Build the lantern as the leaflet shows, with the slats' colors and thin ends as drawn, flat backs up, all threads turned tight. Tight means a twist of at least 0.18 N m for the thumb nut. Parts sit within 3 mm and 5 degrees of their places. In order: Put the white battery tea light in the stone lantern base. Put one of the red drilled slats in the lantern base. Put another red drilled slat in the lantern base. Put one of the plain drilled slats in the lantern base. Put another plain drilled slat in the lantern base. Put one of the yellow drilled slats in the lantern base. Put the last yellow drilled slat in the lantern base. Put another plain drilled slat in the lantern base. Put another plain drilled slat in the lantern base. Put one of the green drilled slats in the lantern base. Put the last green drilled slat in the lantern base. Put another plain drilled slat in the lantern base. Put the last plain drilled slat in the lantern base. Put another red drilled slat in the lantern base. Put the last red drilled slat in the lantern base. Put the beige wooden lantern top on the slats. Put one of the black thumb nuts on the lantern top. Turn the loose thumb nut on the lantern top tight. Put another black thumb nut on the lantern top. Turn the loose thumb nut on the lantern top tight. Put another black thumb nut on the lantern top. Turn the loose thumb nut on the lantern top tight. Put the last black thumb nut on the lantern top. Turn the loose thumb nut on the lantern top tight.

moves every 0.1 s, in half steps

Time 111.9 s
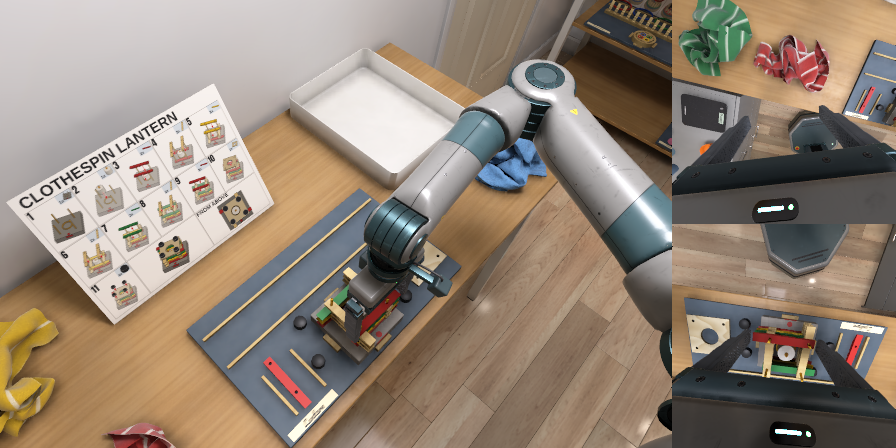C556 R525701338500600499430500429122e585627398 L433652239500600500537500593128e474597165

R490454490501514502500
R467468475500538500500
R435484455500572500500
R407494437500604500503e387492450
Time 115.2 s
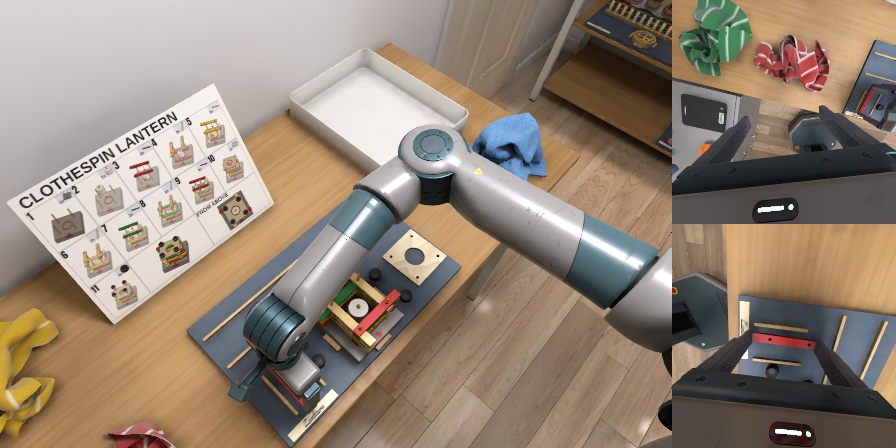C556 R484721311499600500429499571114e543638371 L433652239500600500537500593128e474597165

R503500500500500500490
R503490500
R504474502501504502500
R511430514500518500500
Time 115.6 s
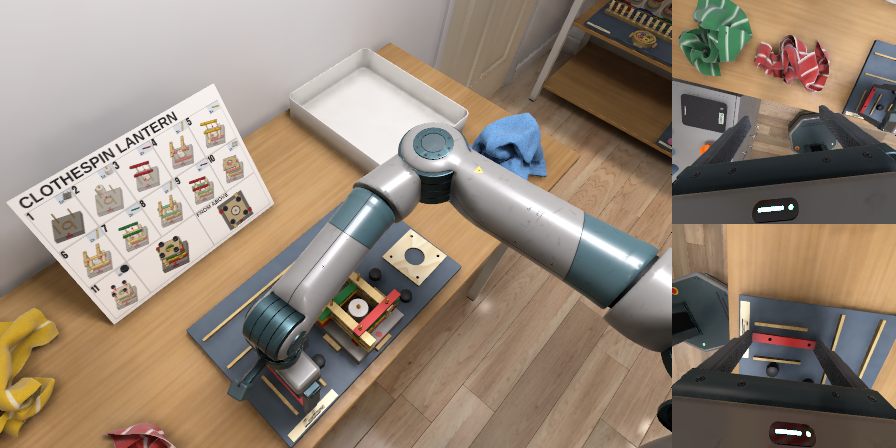C556 R484719312499600500430499571114e543637371 L433652239500600500537500593128e474597165

R521388529500538500500
R540362555500568500500
R556364578500596500500e572420560
R567402595499616498500
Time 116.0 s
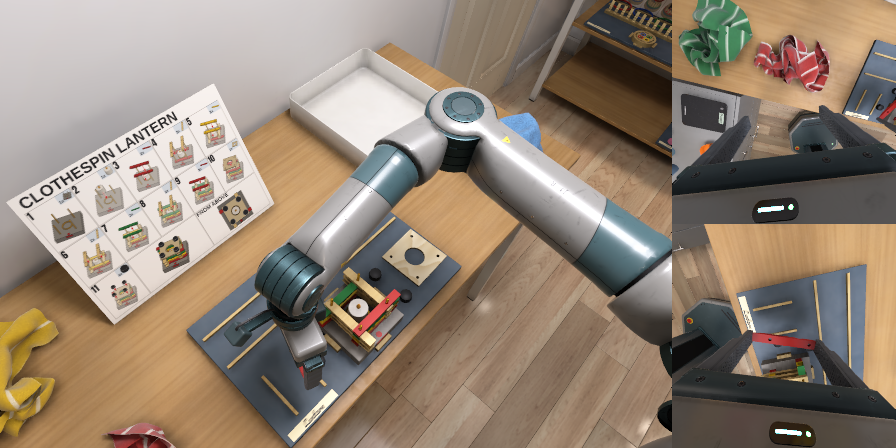C556 R491698321499600501464499593114e551626379 L433652239500600500537500593128e474597165

R572444601499626498500
R575478604499630496500
R572492601500628497500
R565498592500616497500
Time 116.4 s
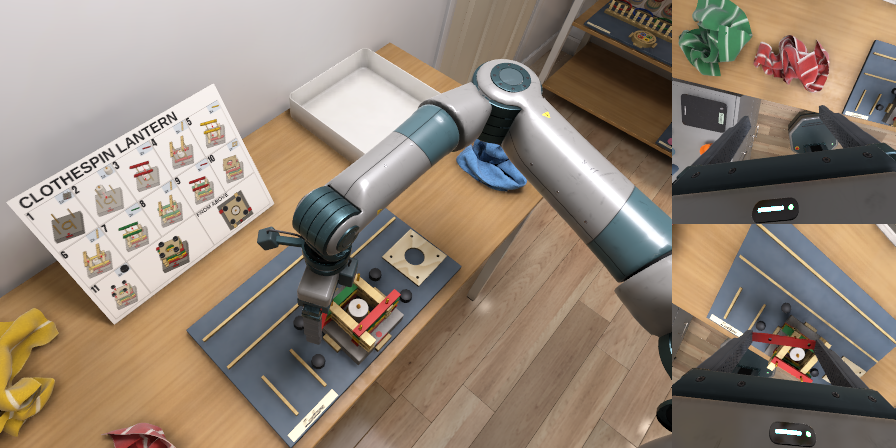C556 R503693338500600500538500593114e568622390 L433652239500600500537500593128e474597165

R555500576502598499500e574500537
R538502549502566499500
R522506526502536499500
R509508508
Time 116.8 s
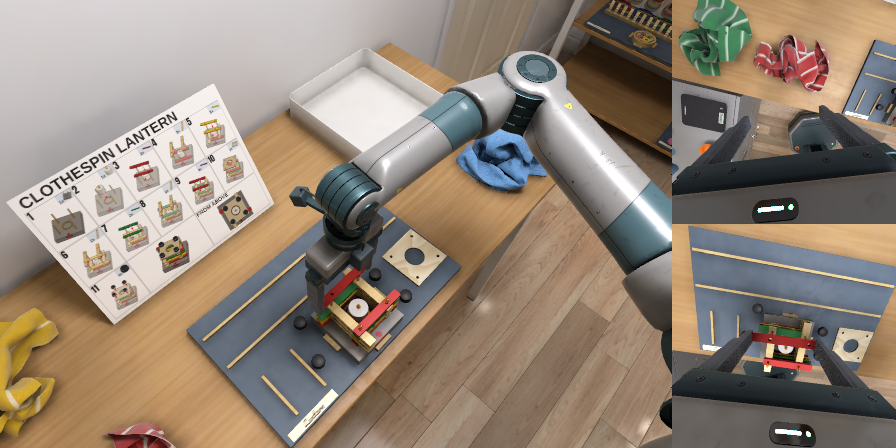C556 R509694347501600500569500572114e578622395 L433652239500600500537500593128e474597165

R501508502
R500506500
R502504499
hold
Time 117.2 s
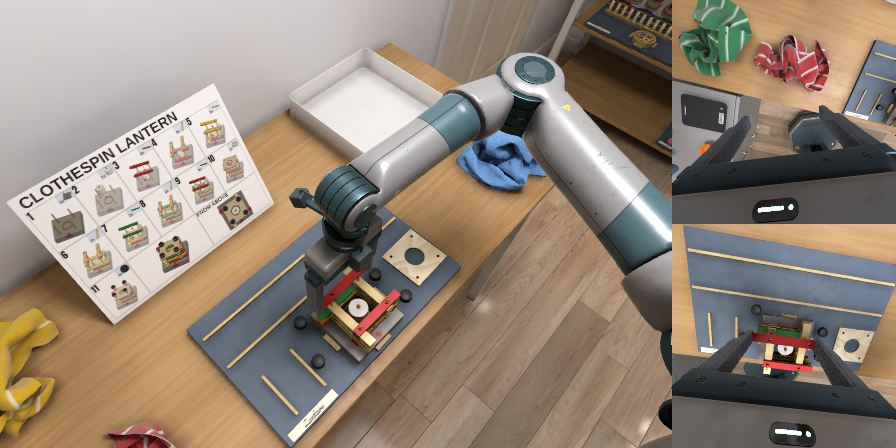C556 R509695347501600500570499572114e578623395 L433652239500600500537500593128e474597165

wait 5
R500498497
hold
hold
hold
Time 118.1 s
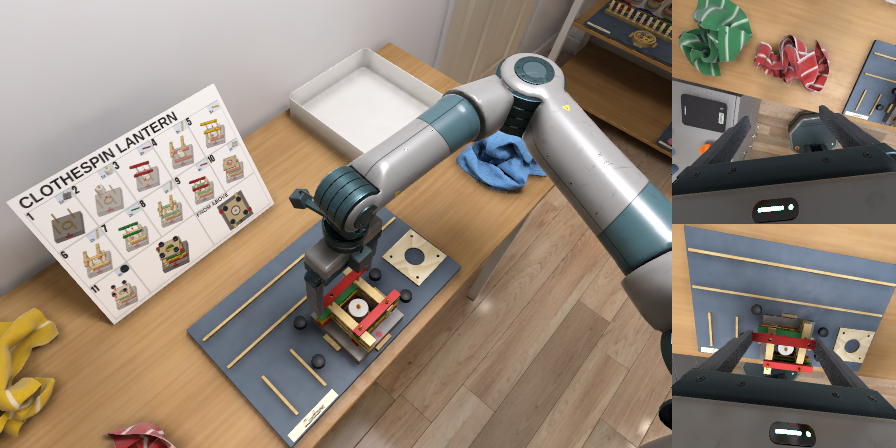C556 R509695347501600500570499572114e578623395 L433652239500600500537500593128e474597165

hold
R503500497
R503502497
R503508497
R503514497
R503528497
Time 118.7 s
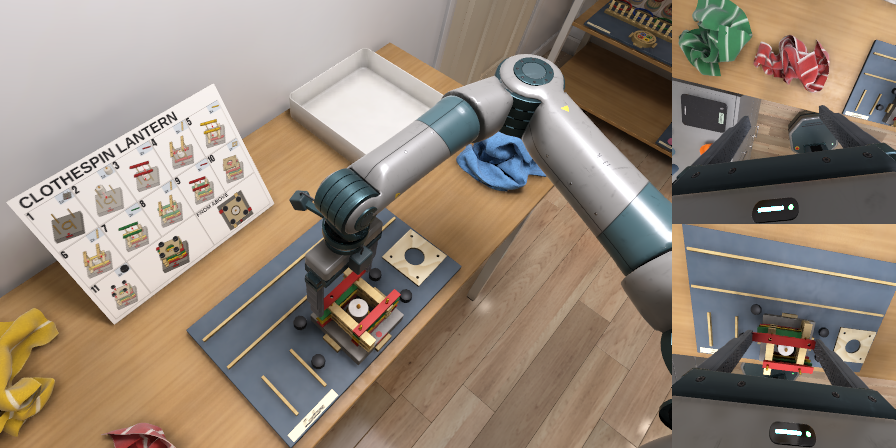C556 R509697347501600500570499572114e578623395 L433652239500600500537500593128e474597165

R503540497
R502534499
R502522499500500503500
hold
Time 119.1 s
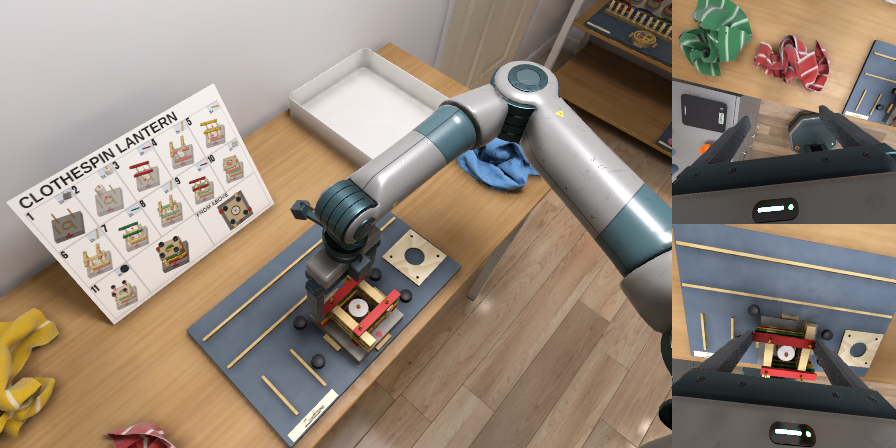C556 R509702347501600500570499572114e578626395 L433652239500600500537500593128e474597165

hold
hold
hold
R502498499502500499510
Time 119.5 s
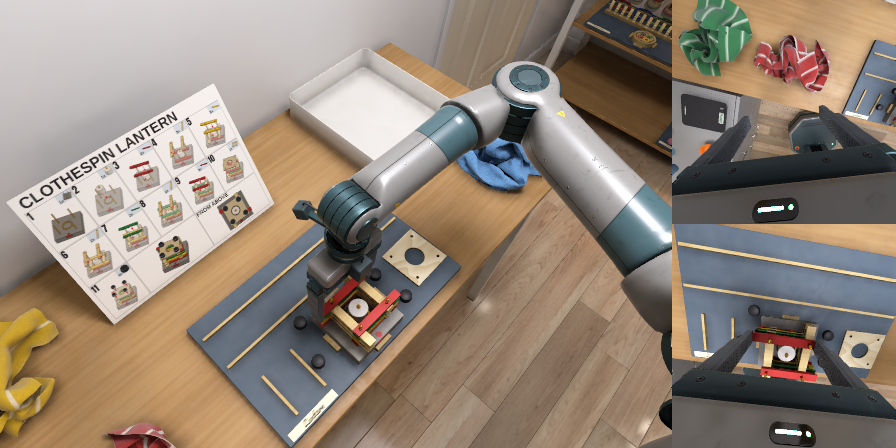C556 R509702346500600500570500572114e578627395 L433652239500600500537500593128e474597165

R502498499502500499508
hold
hold
R502494499
R502480499
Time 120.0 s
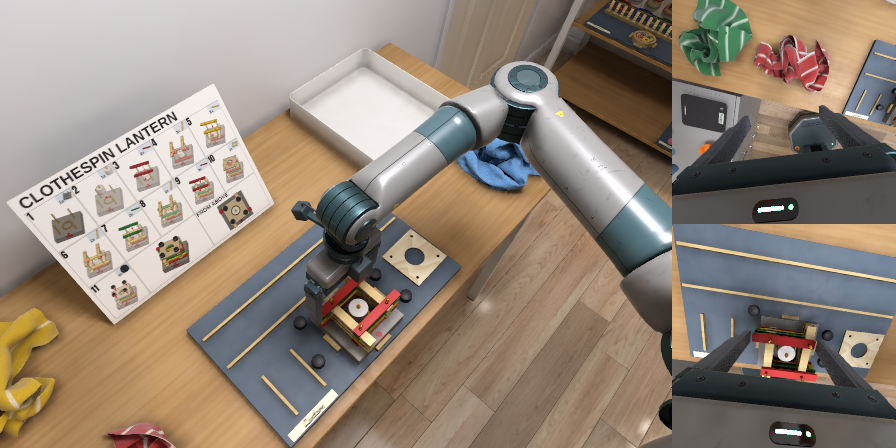C556 R509702346500600501570499572122e578627395 L433652239500600500537500593128e474597165

R503464500
R508454504
R520458512
R549472535
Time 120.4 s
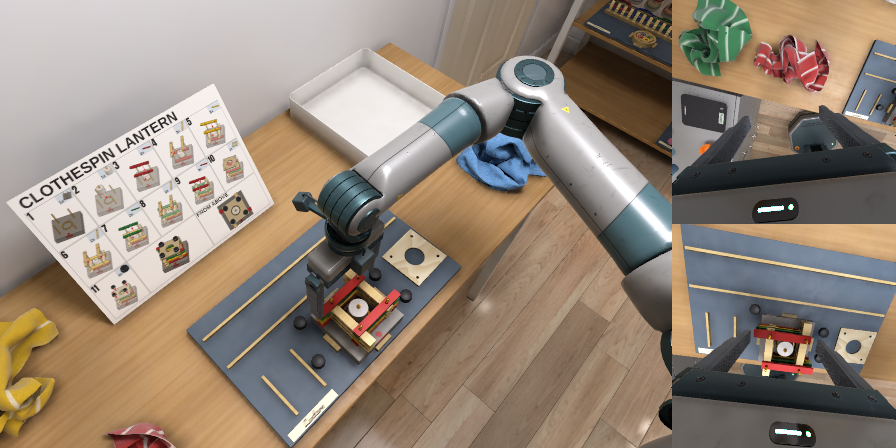C556 R509697347500600501570499572122e579624396 L433652239500600500537500593128e474597165

R578486560e592492530
R607494583500498500500
R623498596498498501488
R630506598
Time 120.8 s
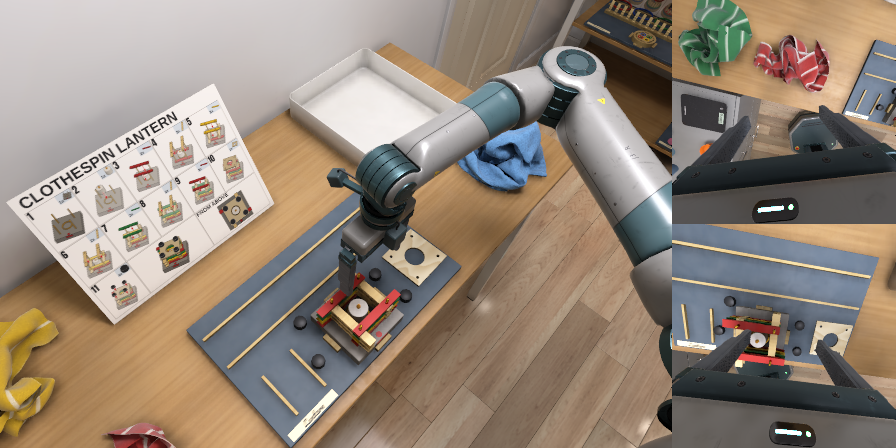C556 R522695357500600501569500572122e599624401 L433652239500600500537500593128e474597165

R627518598
R615550587
R598578575500498497500
R566598549
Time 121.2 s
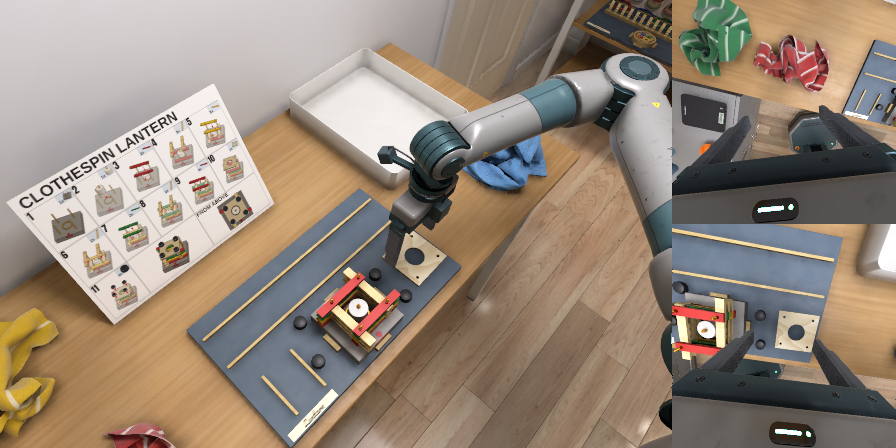C556 R543700373499600500569501573110e625628403 L433652239500600500537500593128e474597165

R537598526e527522498
R515574509e497512500
R506544501
R502518499
